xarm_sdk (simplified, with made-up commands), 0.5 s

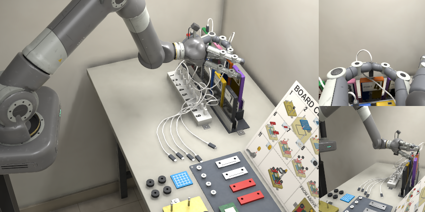R 735 383 241, 98 17 -6, 17 -99 -3, 0, tips 0 -12 158, 30 126 156, 0 7 161, -30 126 156. Base. Camera 361 -1024 1251, 7 74 -67, 100 -9 1
arm.set_servo_cartesian([735.4, 382.9, 240.8, -155.1, -86.0, -15.3])
arm.set_gripper_position(0)
arm.move_thumb(0.0, -12.0, 157.9)
arm.move_index(30.3, 126.0, 155.7)
arm.move_middle(0.0, 7.0, 160.7)
arm.move_ring(-30.3, 125.9, 155.8)
base.move(0.0, 0.0, 0.0)

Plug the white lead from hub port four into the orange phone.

arm.set_servo_cartesian([735.9, 379.5, 240.3, -154.6, -86.0, -15.8])
arm.set_gripper_position(3)
arm.move_thumb(0.0, 6.9, 144.5)
arm.move_index(30.3, 125.9, 155.7)
arm.move_middle(0.0, -22.2, 136.8)
arm.move_ring(-30.3, 126.4, 155.8)
